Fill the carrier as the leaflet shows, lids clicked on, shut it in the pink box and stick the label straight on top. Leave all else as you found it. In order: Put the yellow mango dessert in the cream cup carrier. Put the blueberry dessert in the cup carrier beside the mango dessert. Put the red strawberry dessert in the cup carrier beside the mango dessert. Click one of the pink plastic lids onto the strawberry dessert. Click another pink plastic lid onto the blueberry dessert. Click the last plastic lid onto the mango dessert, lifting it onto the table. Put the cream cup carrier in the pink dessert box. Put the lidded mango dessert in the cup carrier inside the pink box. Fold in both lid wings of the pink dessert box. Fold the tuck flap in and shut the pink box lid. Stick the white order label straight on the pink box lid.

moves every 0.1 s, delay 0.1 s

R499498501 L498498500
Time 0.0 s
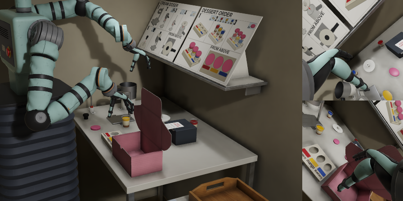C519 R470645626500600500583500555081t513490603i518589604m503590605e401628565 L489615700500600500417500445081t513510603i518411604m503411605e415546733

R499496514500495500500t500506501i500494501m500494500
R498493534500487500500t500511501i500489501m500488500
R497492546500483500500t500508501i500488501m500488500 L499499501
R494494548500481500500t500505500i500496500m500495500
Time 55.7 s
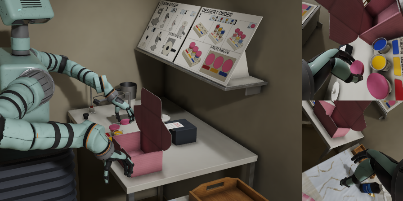C519 R476658517500600500577500564064t512501605i518577605m503577605e405591457 L470668659512599512403508525043t513489605i519433605m504433605e389616711

L488500481499483499500
L491500479500483498500
L494499478500482498500
L496499477499482499500t503476495i498517497
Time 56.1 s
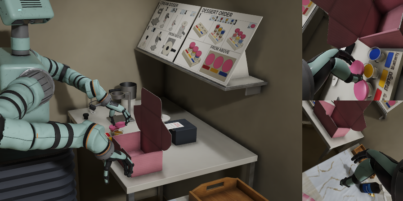C519 R476658517500600500577500564064t512501605i518577605m503577605e405591457 L467668651510598514401511497043t513489605i519433605m504433605e394627704

L499500477499483499500
L502500477500483498500
L504500478500483498500e519525465
L505505482500485499500e515520467
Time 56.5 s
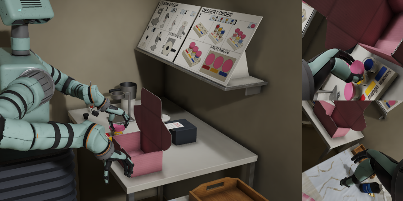C519 R476658517500600500577500564064t512501605i518577605m503577605e405591457 L468668640509598516405513471043t514489605i517433605m504434605e402638690

L505509486500488499500
L502506493
hold
L499500501
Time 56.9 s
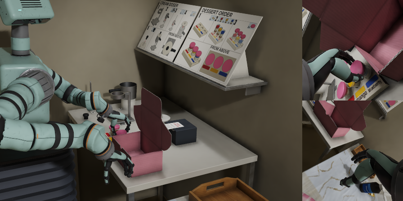C519 R476658517500600500577500564064t512501605i518577605m503577605e405591457 L469671637508598516409514461043t514489605i517433605m504434605e404643683

L499499501500500500500
hold
L499499500
hold
Lt500476495
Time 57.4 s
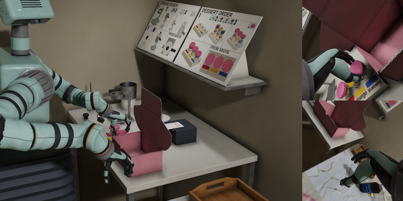C519 R476658517500600500577500564064t512501605i518577605m503577605e405591457 L469671636508598517409514461043t514489605i517433605m504434605e404643683

hold
L498499502
hold
hold
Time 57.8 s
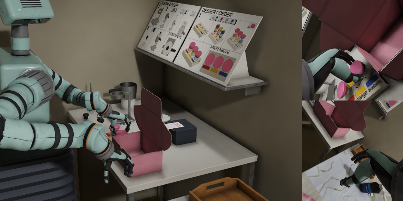C519 R476658517500600500577500564064t512501605i518577605m503577605e405591457 L469672637508598517409514461043t513489605i517433605m504434605e404643683

L499499500
hold
L499500499
L499502498
L499504498
L499504500
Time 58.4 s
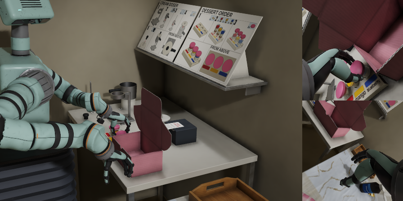C519 R476658517500600500577500564064t512501605i518577605m503577605e405591457 L469673636508598517409514461043t513489605i517433605m504434605e404643682

L500502501
L502500502
L503499502
L504499503
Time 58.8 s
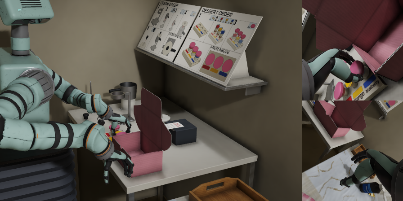C519 R476658517500600500577500564064t512501605i518577605m503577605e405591457 L470674636508598517409514461043t513489605i517433605m504434605e404643682

L503500503499500504500
L502501502496500510500e507496498
L501501501495500511500
L499501500
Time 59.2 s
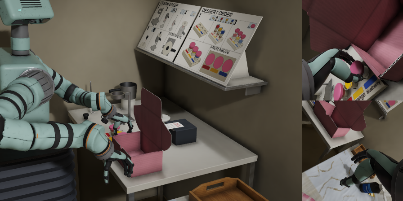C519 R476658517500600500577500564064t512501605i518577605m503577605e405591457 L471675637496599512408501460043t513489605i517434605m503434605e406642682

L497501499499500501500
L497503500
L498505500
L498506500
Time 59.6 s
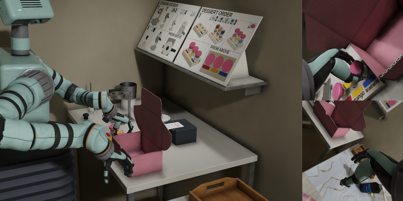C519 R476658517500600500577500564064t512501605i518577605m503577605e405591457 L471675637496599511408501460043t512489605i517434605m503433605e406642682

L498506500
hold
L498502501
L498497501
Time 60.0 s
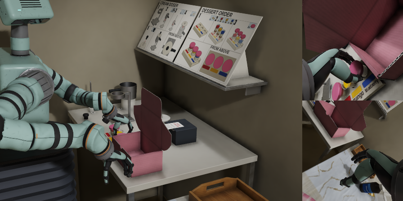C519 R476658517500600500577500564064t512501605i518577605m503577605e405591457 L471676637496599511408500460043t512489604i517434605m503433605e406642682

L498493500
L499489500
L499489500
hold
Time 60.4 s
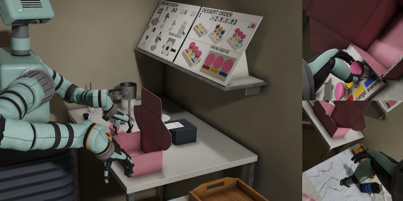C519 R476658517500600500577500564064t512501605i518577605m503577605e405591457 L471672637495599511408500461043t512489605i517434605m503433605e406642682

hold
hold
L499505501t501481497i500512498m500506499
L499510501t500494500i500504500m500502500
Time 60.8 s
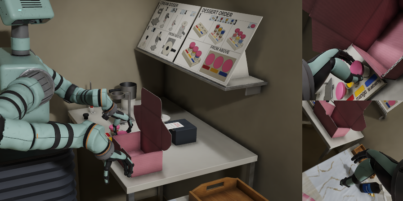C519 R476658517500600500577500564064t512501605i518577605m503577605e405591457 L471673637495599511408500460043t512489605i517434605m503433605e406642682

L499506501t500501500i500499500m500499500
Lt500501500m500499500
L499499500t500501500i500498500m500498500
Lt500502500i500498500m500497500
Lt500505500i500494500m500494500
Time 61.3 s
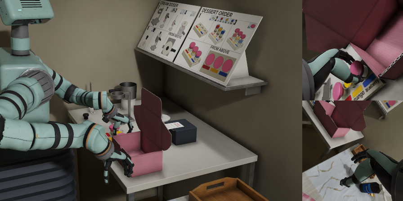C519 R476658517500600500577500564064t512501605i518577605m503577605e405591457 L471675637495599511408500460049t512492605i518431605m503431605e406642682

Lt501505500i500494500
Lt501503500i500496500
hold
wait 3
L498485501t500502500i500498500m500497500e504496501
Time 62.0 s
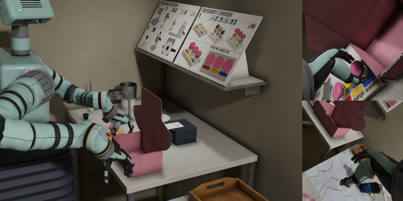C519 R476658517500600500577500564064t512501605i518577605m503577605e405591457 L471675637495599511408500460058t513496605i518426605m503426605e406642682

L497474504500501500500
L493480516499504500500i500498500
L490491530499508500500
L493498539498511500500
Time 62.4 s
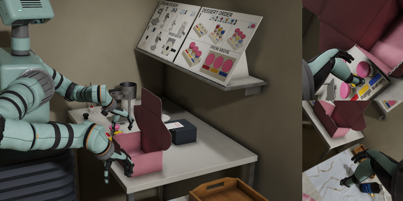C519 R476658517500600500577500564064t512501605i518577605m503577605e405591457 L469668641496599511406500465062t513498605i518424605m503423605e402638690

L500501541498513501500
L510502538498513500500
L520503534497513500500
L526504531497513500500
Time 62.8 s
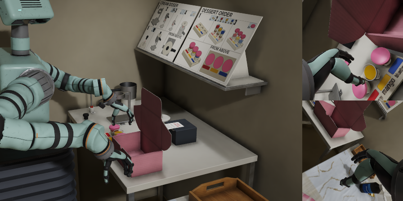C519 R476658517500600500577500564064t512501605i518577605m503577605e405591457 L471669659497600508401499484062t513498605i518424605m503423605e394630702

L530504527498513499500
L532505525498513499500
L532506524497513499500
L532508523497513499500
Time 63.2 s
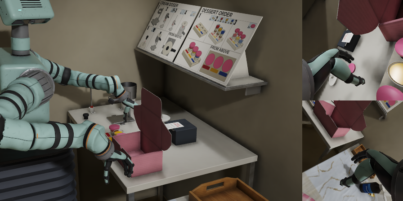C519 R476658517500600500577500564064t512501605i518577605m503577605e405591457 L485672670498600505400498504062t513498605i518424605m503423605e397625703

L530510523497514500500
L525513525497515500500
L520514526498515499500
L510508516499509498500
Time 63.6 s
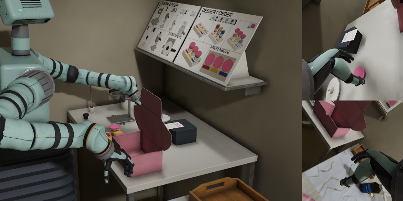C519 R476658517500600500577500564064t512501605i518577605m503577605e405591457 L498677682499600501404499527062t513498605i518424605m503423605e405624699

hold
hold
L499499500500500500500
L499499500
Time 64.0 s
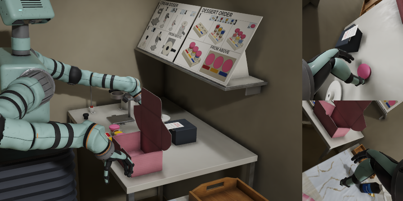C519 R476658517500600500577500564064t512501605i518577605m503577605e405591457 L499679684500600500405500532062t513498605i518424605m503423605e406624698

hold
L499500500t500498500i500502500m500503500
L499507499t500497500m500501500
L499513498t500490500i500506500m500504500
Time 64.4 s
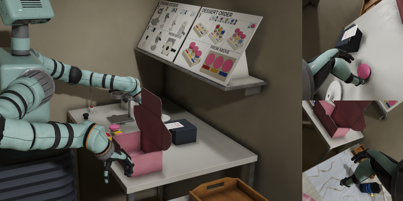C519 R476658517500600500577500564064t512501605i518577605m503577605e405591457 L499680684500600500405500532060t513497605i518424605m503424605e406625697

L499514498t499500500i500499500m501500500
L499513499t500492500i500506500m500504500
L499512500t500503500i500499500m500501500
L498511501
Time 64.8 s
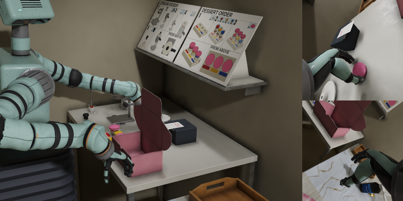C519 R476658517500600500577500564064t512501605i518577605m503577605e405591457 L500686683500600500405500532051t513491605i518428606m503427605e407628695

L498506500i500498500
L499501500
hold
hold
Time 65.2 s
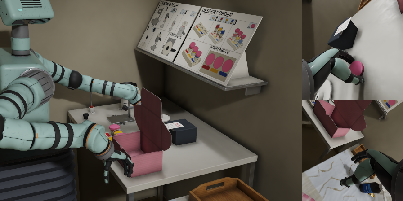C519 R476658517500600500577500564064t512501605i518577605m503577605e405591457 L499689683500600500405500532055t513494605i518427606m503427605e407629694

Lt500499500i500502500m500503500
Lt500496500i500504500m500505500
hold
Li500504500m500505500
Lt500496500i500505500m500505500
Lm500505500
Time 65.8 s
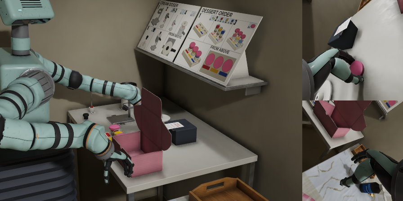C519 R476658517500600500577500564064t512501605i518577605m503577605e405591457 L499689683500600500405500532047t513492605i518432606m503433605e407629694

Lt500501500i500505500m500499500
Li500505500m500499500
Lt500492499i500505499m500503499
Lt501482498i500510499m500507499
Lt502475495i500514497m500509498
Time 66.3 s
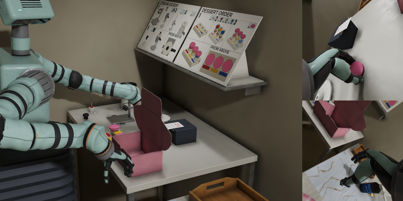C519 R476658517500600500577500564064t512501605i518577605m503577605e405591457 L500689683500600500405500532044t513491605i518434605m503434605e407629694

Lt502477496
Lt501476496i499517497m501511498
L499497500
L499493500t501476495
L497483499m500510498
L493476495500499499500
